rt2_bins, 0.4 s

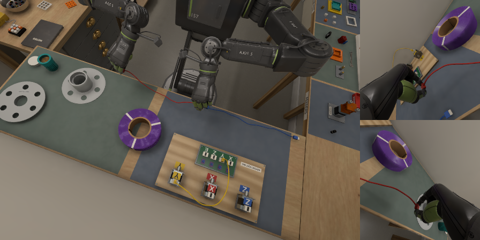R 431 -258 116, 1 -31 -95, 100 -8 4, 2, tips 14 35 124, 16 60 126, 7 45 63, -10 42 56, -22 42 51. L 475 109 116, 10 30 -95, -99 9 -7, 3, tips 16 -34 125, 15 -59 126, 7 -45 63, -10 -42 56, -22 -41 51. Base. Camera 785 85 717, -35 -5 -94, -33 94 7

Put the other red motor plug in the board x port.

0 130 150 141 183 126 130 255 128 128 128 128 128 128 128 128 128 128 128 128 128 128 128 121 120 142 71 133 132 254 128 128 128 128 128 128 128 128 128 128 127 127 128 128 128 128 128 128
